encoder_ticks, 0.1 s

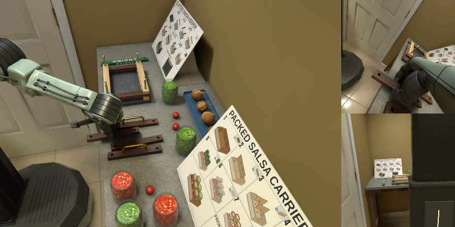R joints 29 26 58 32 -105 -121, 529 -146 35, 0 1 -100, -8 100 1, 20, tips 20 38 148, 31 76 150, 8 77 149, -14 50 69. Torso joints 828. Base. Camera 651 -786 711, 12 72 -68, 99 -14 2
2383,2344,2712,2409,852,670,20,20,38,148,31,76,150,8,77,149,-14,50,69,828,0,0,2048

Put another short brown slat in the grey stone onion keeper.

2373,2302,2847,2445,823,800,5,23,64,138,29,61,145,7,64,144,-14,52,67,828,0,0,2048
